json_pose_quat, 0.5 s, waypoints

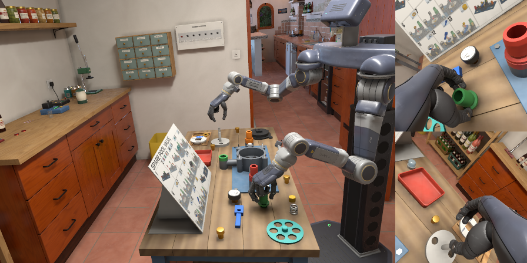R 504 -406 164, 0 0 -100, 100 -3 0, 40, tips 15 19 124, 24 74 126, 6 74 125, -10 41 66, -22 39 60. L 529 210 35, 0 0 -100, -99 17 0, 40, tips 15 -20 124, 24 -74 126, 6 -74 126, -10 -40 66, -21 -39 60. Base. Camera 923 1073 659, -18 -92 -34, -97 23 -10
{"right": {"position": [0.504, -0.406, 0.164], "rotation": [0.001, -0.718, -0.696, 0.002], "gripper": 0.040, "thumb": [0.015, 0.019, 0.124], "index": [0.024, 0.074, 0.126], "middle": [0.006, 0.074, 0.125], "ring": [-0.010, 0.041, 0.066], "little": [-0.022, 0.039, 0.060]}, "left": {"position": [0.529, 0.210, 0.035], "rotation": [0.001, 0.644, -0.765, -0.002], "gripper": 0.040, "thumb": [0.015, -0.020, 0.124], "index": [0.024, -0.074, 0.126], "middle": [0.006, -0.074, 0.126], "ring": [-0.010, -0.040, 0.066], "little": [-0.021, -0.039, 0.060]}, "base": [0.000, 0.000, 0.000]}

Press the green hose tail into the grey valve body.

{"right": {"ring": [-0.010, 0.040, 0.066]}, "left": {"position": [0.528, 0.210, 0.031], "rotation": [0.000, 0.644, -0.765, -0.002], "gripper": 0.029, "thumb": [0.015, -0.024, 0.124], "index": [0.024, -0.068, 0.126], "middle": [0.006, -0.068, 0.126], "little": [-0.021, -0.039, 0.059]}}
